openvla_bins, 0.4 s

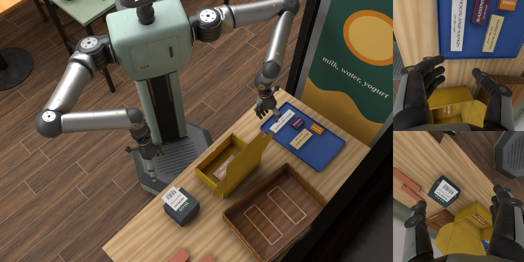R -172 149 1612, 22 71 67, 1 -69 72, 126, tips 0 -75 145, 23 74 147, 0 74 147, -23 74 147. L 345 -68 1793, 26 62 74, 68 43 -60, 54, tips 0 36 145, 23 -36 147, 0 -35 146, -23 -35 146. Base. Camera 1646, -5 -52 -85

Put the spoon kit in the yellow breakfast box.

128 128 128 128 128 128 255 128 128 128 128 128 128 128 128 128 128 128 128 172 121 170 143 114 134 109 128 128 128 128 128 128 128 128 128 128 128 128 128 128 128
